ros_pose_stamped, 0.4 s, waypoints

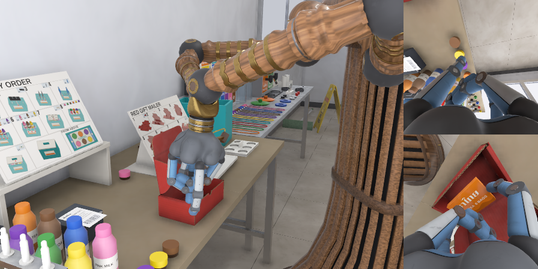R 554 -33 873, 8 -7 -99, 78 -62 10, 0, tips 0 35 115, 61 0 180, 0 -5 139, -59 0 180. L 615 296 959, 12 -1 -99, -99 5 -12, 0, tips 0 -35 115, 30 0 190, 0 7 139, -47 0 179. Base. Camera 744 1130 1377, -17 -94 -29, -98 18 0
right_pose: {position: {x: 0.5539, y: -0.0326, z: 0.8734}, orientation: {x: 0.899, y: 0.434, z: 0.019, w: 0.047}}
right_gripper: {position: 0.0000}
right_thumb: {thumb_x: 0.0000, thumb_y: 0.0354, thumb_z: 0.1149}
right_index: {index_x: 0.0607, index_y: 0.0002, index_z: 0.1802}
right_middle: {middle_x: -0.0001, middle_y: -0.0054, middle_z: 0.1389}
right_ring: {ring_x: -0.0595, ring_y: 0.0001, ring_z: 0.1804}
left_pose: {position: {x: 0.6154, y: 0.2960, z: 0.9588}, orientation: {x: -0.687, y: 0.724, z: -0.044, w: 0.042}}
left_gripper: {position: 0.0000}
left_thumb: {thumb_x: 0.0000, thumb_y: -0.0348, thumb_z: 0.1150}
left_index: {index_x: 0.0304, index_y: -0.0002, index_z: 0.1898}
left_middle: {middle_x: 0.0000, middle_y: 0.0070, middle_z: 0.1394}
left_ring: {ring_x: -0.0472, ring_y: 0.0000, ring_z: 0.1788}
base: {forward: 0.0000, left: 0.0000, turn_left: 0.000}

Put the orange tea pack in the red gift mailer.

right_pose: {position: {x: 0.5597, y: -0.0385, z: 0.8128}, orientation: {x: 0.899, y: 0.434, z: 0.019, w: 0.047}}
right_thumb: {thumb_x: 0.0000, thumb_y: 0.0343, thumb_z: 0.1197}
right_index: {index_x: 0.0560, index_y: 0.0002, index_z: 0.1798}
right_middle: {middle_x: 0.0000, middle_y: -0.0086, middle_z: 0.1346}
right_ring: {ring_x: -0.0540, ring_y: 0.0001, ring_z: 0.1794}
left_pose: {position: {x: 0.6155, y: 0.2952, z: 0.9592}, orientation: {x: -0.687, y: 0.724, z: -0.044, w: 0.042}}
left_thumb: {thumb_x: 0.0000, thumb_y: -0.0342, thumb_z: 0.1214}
left_index: {index_x: 0.0369, index_y: -0.0003, index_z: 0.1908}
left_middle: {middle_x: 0.0000, middle_y: 0.0141, middle_z: 0.1290}
left_ring: {ring_x: -0.0481, ring_y: 0.0000, ring_z: 0.1795}
base: {forward: 0.0004, left: -0.0006, turn_left: 0.001}
